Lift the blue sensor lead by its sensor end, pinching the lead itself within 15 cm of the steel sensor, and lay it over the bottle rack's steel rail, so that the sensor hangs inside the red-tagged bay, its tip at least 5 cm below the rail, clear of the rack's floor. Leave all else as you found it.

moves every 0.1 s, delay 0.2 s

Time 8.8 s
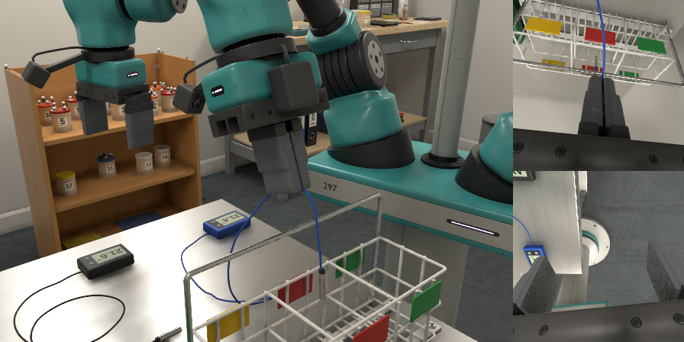C521 R449554423500600499421500561094 L507545353525592470576500565000

L501521500493500495500
L504517496495500496500
L504514495497501497500
L502507496498500499500
hold
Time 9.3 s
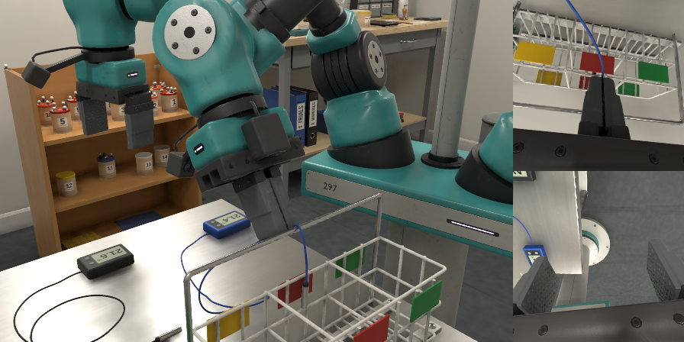C521 R449554423500600499421500561094 L505557355536583458576500565000

hold
hold
hold
hold
hold
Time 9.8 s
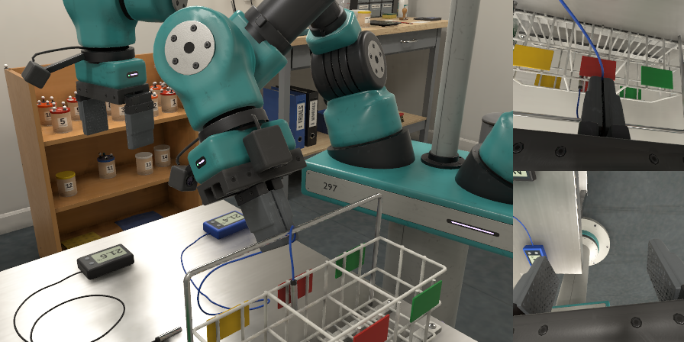C521 R449554423500600499421500561094 L506559354537582456576500565000

hold
hold
hold
hold
hold
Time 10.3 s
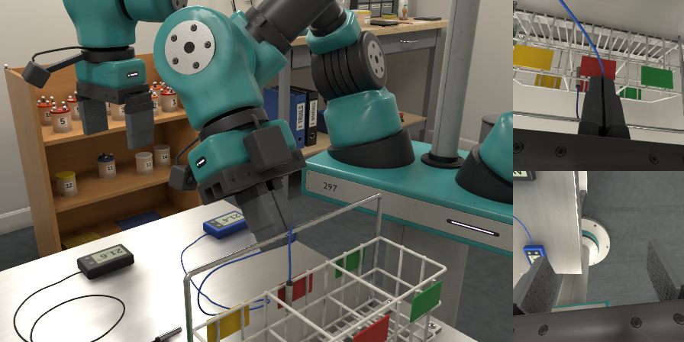C521 R449554423500600499421500561094 L506559354537582456576500565000

hold
L500500500500500499516
hold
hold
hold
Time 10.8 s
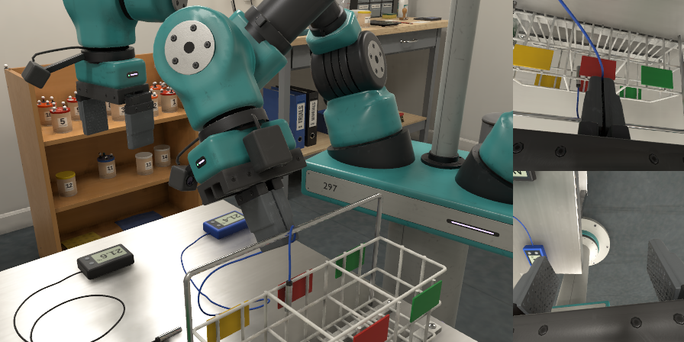C521 R449554423500600499421500561094 L506559354537582456576500565000

hold
hold
hold
hold
L500500500500500501540
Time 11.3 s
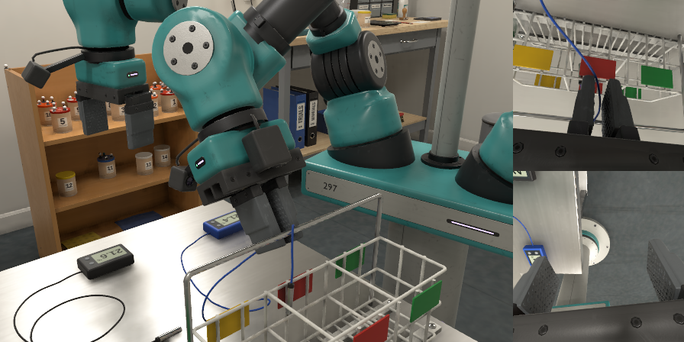C521 R449554423500600499421500561094 L506559354537582456576500565016

L499492502502500502540
L498482504504500503535
L498468503507500506500
L500459499510500508500
L510462488511500509500
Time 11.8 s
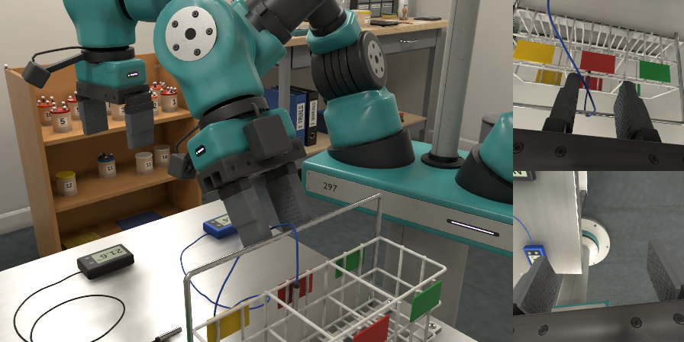C521 R449554423500600499421500561094 L505555355535584459576500565043

L520472475512500509500
L527483466512500509500
L528491464511500509500
L525494469509500508500
L518496478506500505500
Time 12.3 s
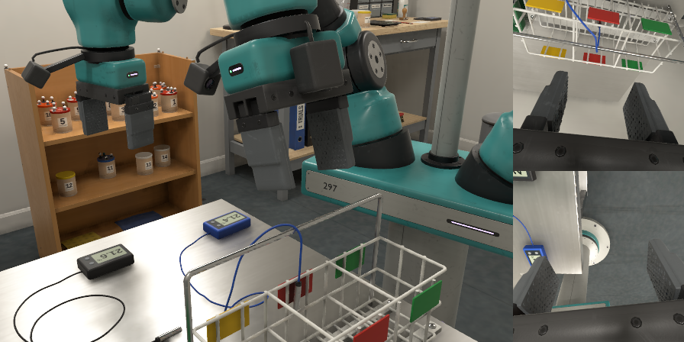C521 R449554423500600499421500561094 L513538346520595477577500564060

L510497488504500503500
L503499496
hold
hold
hold
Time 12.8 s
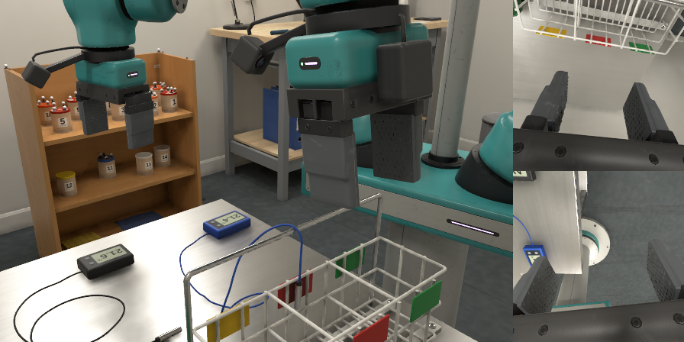C521 R449554423500600499421500561094 L521536336511599487577500564060

hold
hold
hold
hold
hold
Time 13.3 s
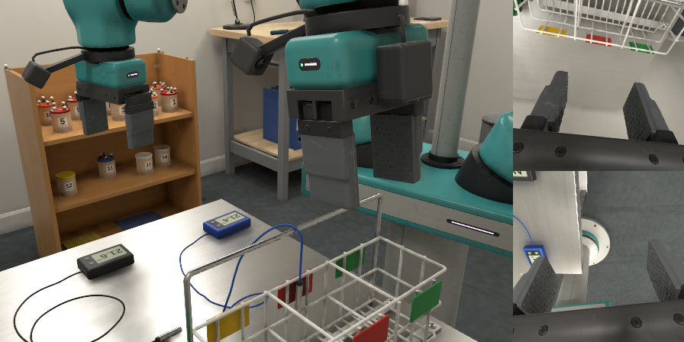C521 R449554423500600499421500561094 L521536336511599487576500564060

hold
hold
hold
hold
hold
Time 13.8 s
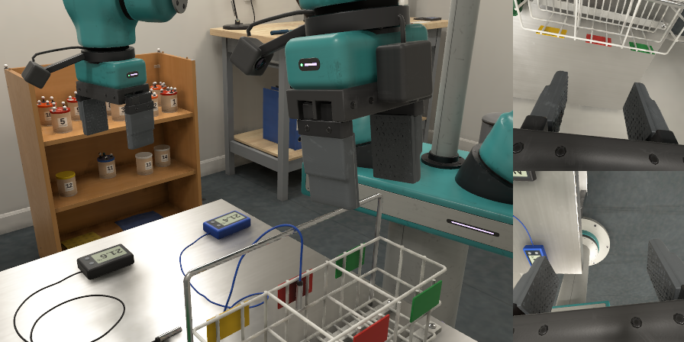C521 R449554423500600499421500561094 L521536336511599487576500564060

hold
hold
hold
hold
hold
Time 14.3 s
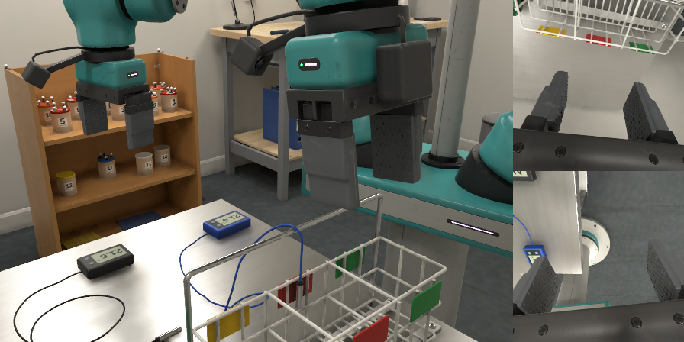C521 R449554423500600499421500561094 L521536336511599487576500564060

hold
hold
hold
hold
hold
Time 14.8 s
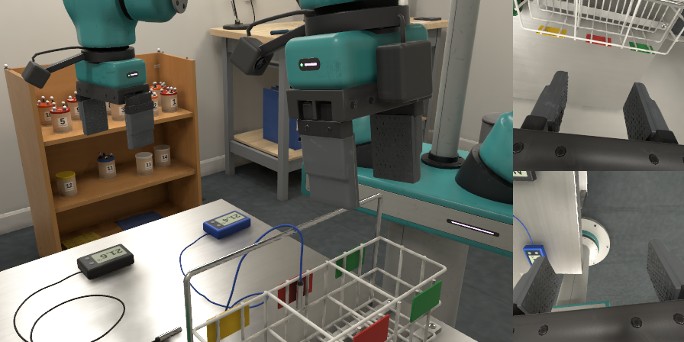C521 R449554423500600499421500561094 L521536336511599487576500564060

hold
hold
hold
hold
hold
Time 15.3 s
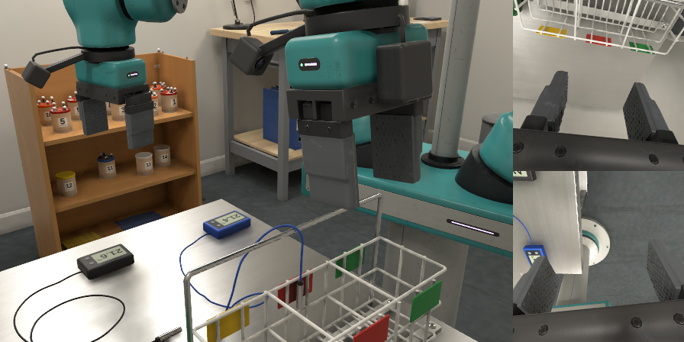C521 R449554423500600499421500561094 L521536336511599487576500564060

done
